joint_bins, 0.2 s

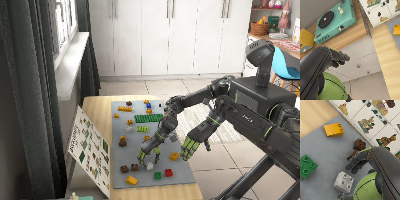R joints 61 27 -68 96 32 -84 65, 556 -91 38, -1 0 -100, 100 -8 -1, 47, tips 15 15 124, 24 78 125, 6 78 125, -10 40 66, -21 39 60. L joints 102 51 -80 118 72 -89 66, 471 180 249, -1 1 -100, -100 0 1, 96, tips 15 12 123, 21 -106 124, 4 -106 125, -13 -107 122, -28 -104 102. Torso joints 305. Base. Camera 1023 1035 911, -35 -85 -40, -93 37 1

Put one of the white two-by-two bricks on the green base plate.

127 128 128 127 127 129 128 64 128 133 128 128 122 128 128 122 128 128 128 128 128 128 128 128 128 128 128 128 128 128 255 128 128 128 128 128 128 128 128 128 128 128 128 128 128 128 128 128 128 128
